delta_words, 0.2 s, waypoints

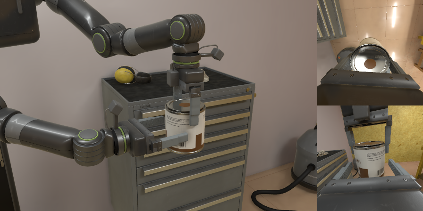R 27 299 656, 89 0 46, 46 0 -89, 110. L 66 265 677, 1 100 0, 28 0 -96, 101. Camera 395, 0 34 94, 100 1 0

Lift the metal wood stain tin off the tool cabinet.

R right 23 away 13 tipaway 0 L up 3 tipaway 0 close 15
